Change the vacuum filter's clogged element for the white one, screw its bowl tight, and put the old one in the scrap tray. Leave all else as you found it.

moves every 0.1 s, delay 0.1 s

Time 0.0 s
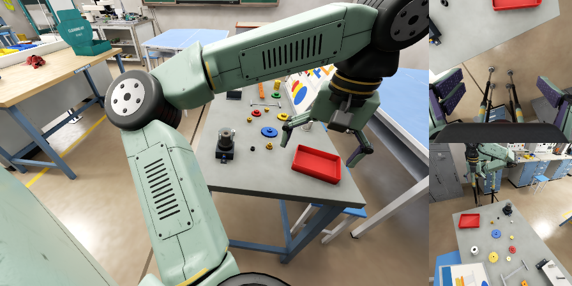C542 R556569319500600500584500446120e472539315

hold
B505499500
B517497500
B533494500
B546491499
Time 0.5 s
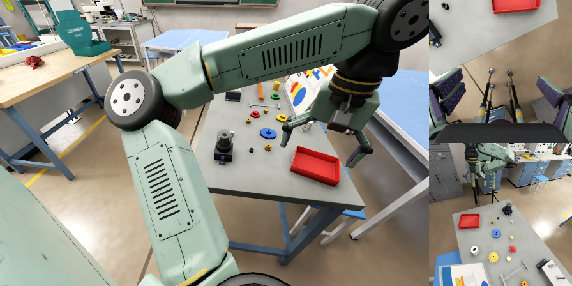C542 R556569319500600500584500447120e471539314

B554489499
B555490499
B549491500
B536493500
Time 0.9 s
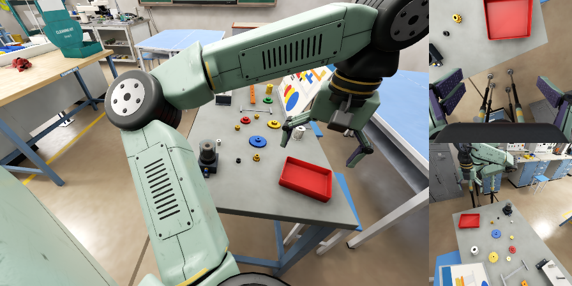C542 R556570319500600500584500446120e469539312

B518496500
hold
hold
hold
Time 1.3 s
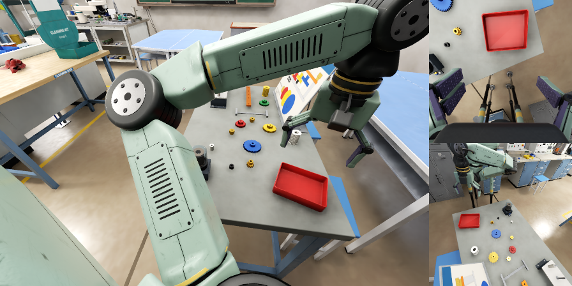C542 R556569319500600500584500446120e472539315

hold
hold
hold
R490502505500499500462
R478504510500498500500
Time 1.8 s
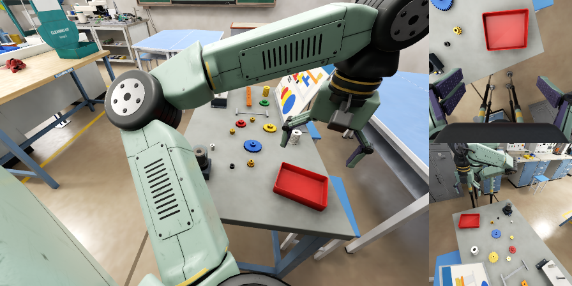C542 R556569319500600500584500447120e472539315

R465505516500497500500
R457506520500497500500e466515485
R453508523500497500500e461506474
R451508523500496500500e464505472
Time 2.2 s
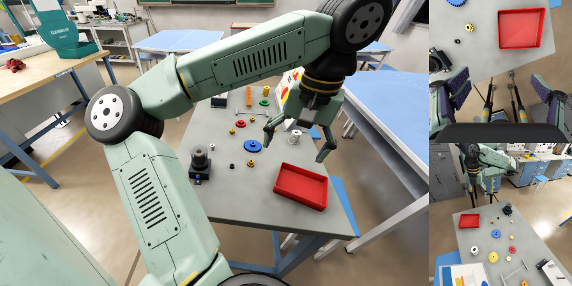C542 R543571325500600500586500449100e461545311

R450508523500496501500e466502469
R450508523500496501500e470502469
R451507523500496501500e475506474
R450508523500495501500e477510477
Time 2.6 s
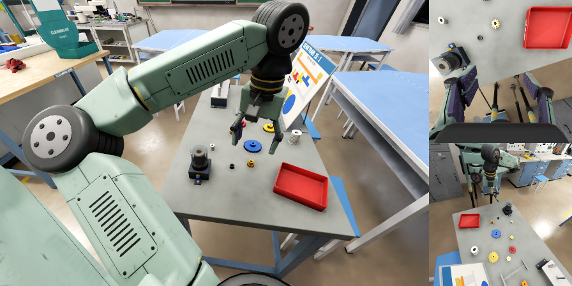C542 R526575333500600499589500453082e447546298

R451508524501495500500e481502474
R452507523501496501500e483500475
R455506521501497501500e487505483
R459507519500497501500e490508489
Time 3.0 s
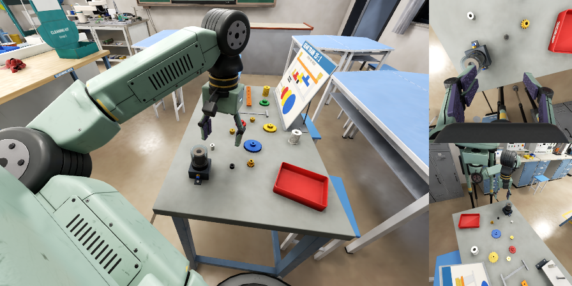C542 R503578343500600500592499460082e438549288

R467506516500497500500
R474504512500497501500
R486502507
R495501503
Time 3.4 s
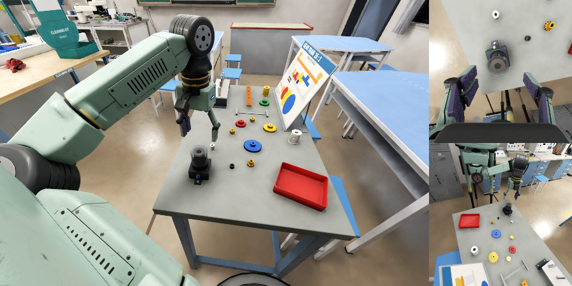C542 R489580349501600499593499463082e435552285

hold
hold
R501509499501503500495
R501521498501506500500e495503493
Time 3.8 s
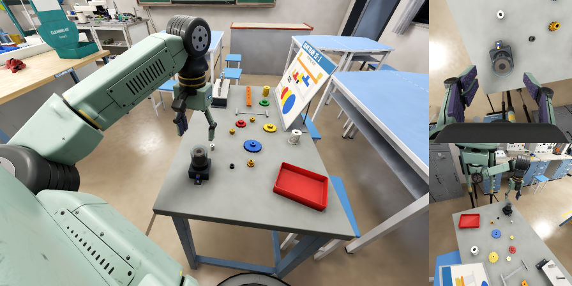C542 R487581350500600499593500464082e435552285

R501533497500509500500e493503489
R501538497500510500500e493510493
R501538498500510499500e493519498
R500535499500508499500
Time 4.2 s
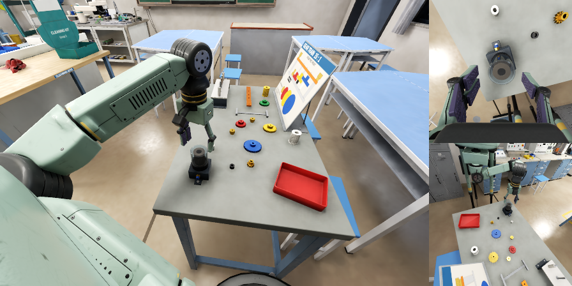C542 R487592350499600500589501454077e432555282

R500526499500505500500
R501519499
R500511500500501500500
hold
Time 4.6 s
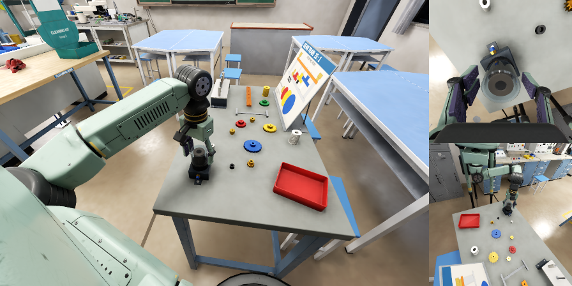C542 R487604349500600500585500447077e430562281

hold
R500500500500500500460
R500500500500500500460
R500500500500500500460
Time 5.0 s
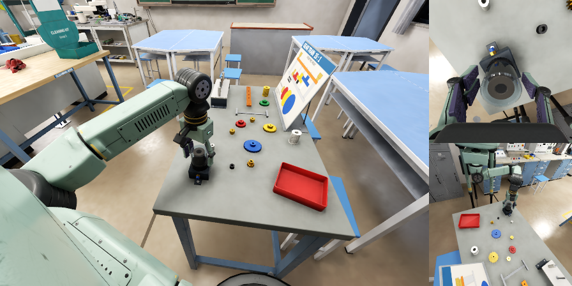C542 R487605349500600500584500446077e430562281

R500500500500500500460
R500500500500500500460
R500500500500500500460
R500500501500500500490
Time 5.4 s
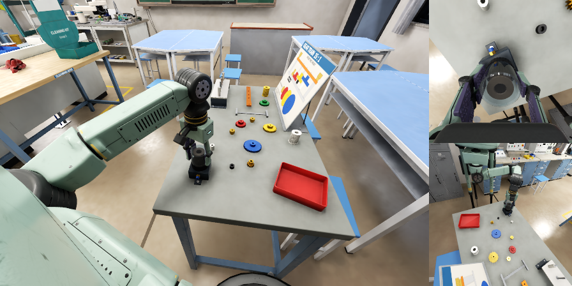C542 R487605349500600500584500446055e430562281

R500500501500500500490
R499500501500500500490
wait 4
R499500501500481500500
R499500501500461500500
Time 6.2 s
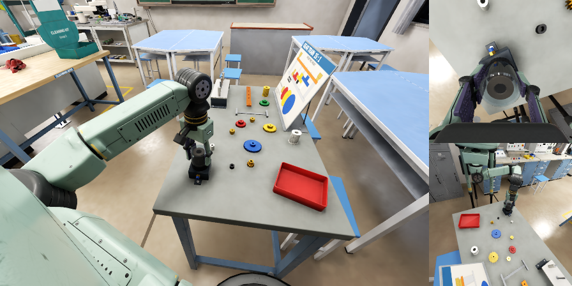C542 R487605349500600500584500446054e430562282

R499500501500448500500
R499500501500443500500e503479493
R499500501500440500500
R499500500500440500500
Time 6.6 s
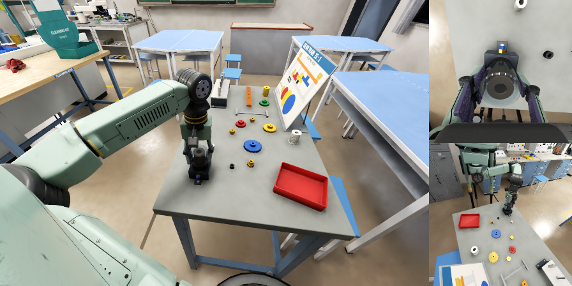C542 R487605349500600500600500507054e431557280

R499500500500440500500
R500500500500440500500e502493498
R500500500500441500500
R500500500500441500500e500501500
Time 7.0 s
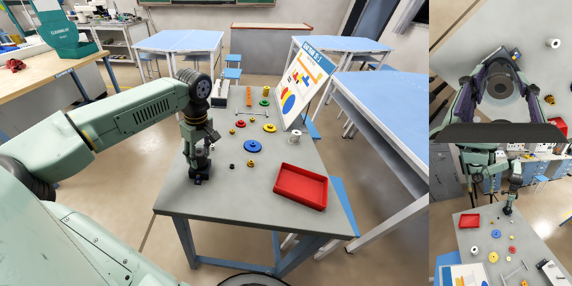C542 R487605349500600500561500579054e432550278

R500500500500440500500e500500500
R500500500500441500500e499505502
R500500500500442500500
R500500500500442499500e499503500
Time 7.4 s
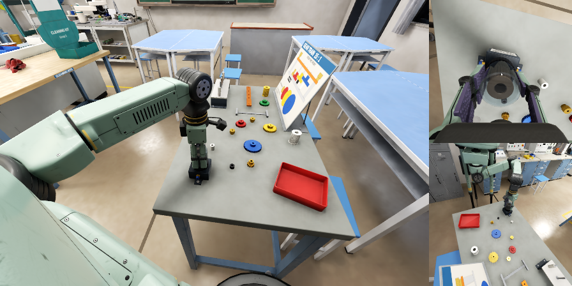C542 R487605349500600500482500598054e432550277

R500500501500441499500e499502500
R500500501500440499500e499503501
R500500501500441500500e501498500
R500500501500442500500e500502501
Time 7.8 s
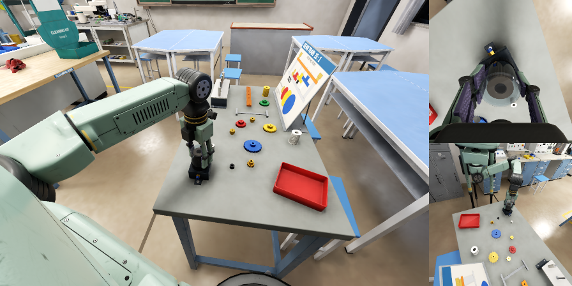C542 R487605349500600500414500552054e432550277

R500500501500441499500e500501500
R500500501500442499500e499503501
R500500501500441500500e499501500
R500499501501442500500e501497499
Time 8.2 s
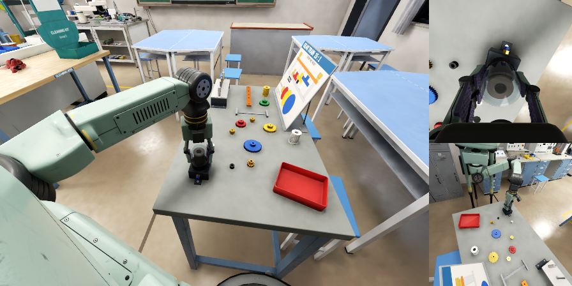C542 R487605349500600500404500471054e432550278

R500499501501442500500e500499499
R500499501501441500500e500498499
R500498501500442500500e499502501
R500498501501442500500
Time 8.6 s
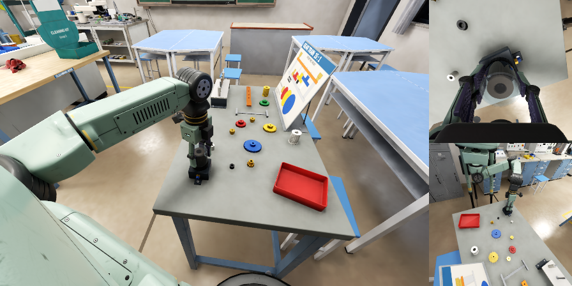C542 R487605349500600500457500410054e432550277

R500498501501441500500e501496498
R499497501501446500500e501498499
R499497501501464500500
hold
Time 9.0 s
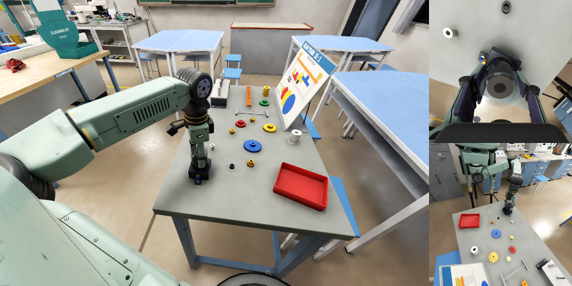C542 R487605349500600500536500407054e433549277

hold
hold
R499499501500502500512
R499500501500507500500
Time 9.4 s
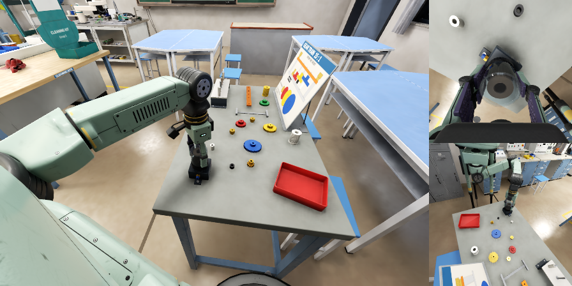C542 R487605349500600500547500412054e433548277

R499500501501525500500
R500501500501545500500
R501501500500556500500
R500500500500557501500e496522508
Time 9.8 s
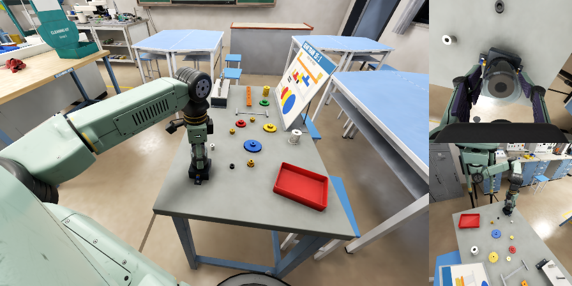C542 R487605349500600500516500401066e432552278

R500500500500556501500
R500500500500557500500e498514505
R500500500500558500500e500502501
R500500500500557500500
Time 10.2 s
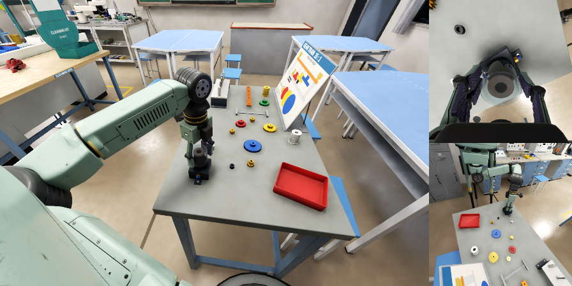C542 R487605349500600500439500421066e430559280

R500501500500556501500e500500500
R500501500500556500500e500498499
R500500499500557500500
R500499500500556500500e500499500
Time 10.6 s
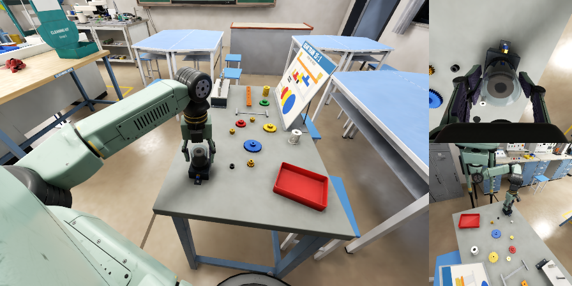C542 R487605349500600500400500501066e430559280

R500500500500557500500e500498499
R500500500500556500500e501495499
R500500500500557500500e500499499
R500500501501558500500
